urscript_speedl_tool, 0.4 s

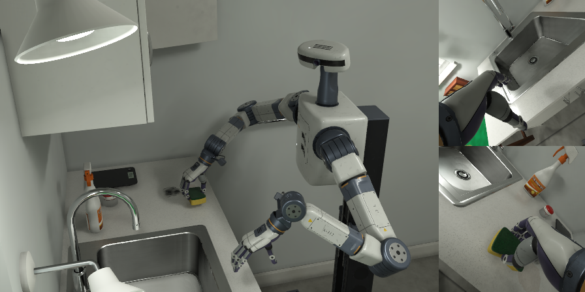R -121 1031 1779, -1 100 0, -90 0 -44, 44, tips 16 15 125, 21 75 126, 4 73 125, -13 70 122, -28 69 109. L 88 939 1214, 0 100 0, 100 0 9, 96, tips 15 12 123, 21 -106 124, 4 -106 125, -13 -107 122, -28 -104 102. Base. Camera 1077, -1 42 91, 100 2 0

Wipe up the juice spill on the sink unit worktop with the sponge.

speedl(in_tool([0.153, 0.122, 0.008, 0.02, 0.01, -0.27]), a=5) # right
rq_move(177) # right
set_thumb([0.000, 0.000, 0.000]) # right
set_index([0.000, 0.000, 0.000]) # right
set_middle([0.000, 0.000, 0.000]) # right
set_ring([0.000, 0.000, 0.000]) # right
set_little([0.000, 0.000, 0.000]) # right
speedl(in_tool([0.000, 0.000, 0.000, 0.00, 0.00, 0.00]), a=5) # left
rq_move(0) # left
set_thumb([0.000, 0.000, 0.000]) # left
set_index([0.000, 0.000, 0.000]) # left
set_middle([0.000, 0.000, 0.000]) # left
set_ring([0.000, 0.000, 0.000]) # left
set_little([0.000, 0.000, 0.000]) # left
set_base([0.000, 0.000, 0.000])
